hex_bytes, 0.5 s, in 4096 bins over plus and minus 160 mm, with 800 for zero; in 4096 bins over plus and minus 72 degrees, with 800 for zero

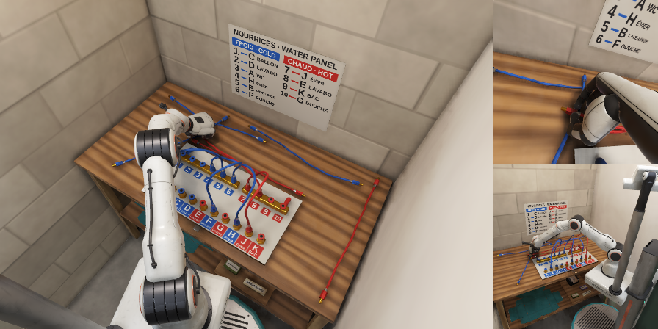R -228 1115 1003, -17 96 24, 80 -1 60, 0, tips 24 50 156, 26 81 157, 9 62 95, -14 58 85, -30 58 77. Base. Camera 1124, 0 80 59, 100 0 0

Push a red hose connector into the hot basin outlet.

8518026497F780D7F7FEF80080080080080080080281A7CE7F48127D47F98117D9800800800
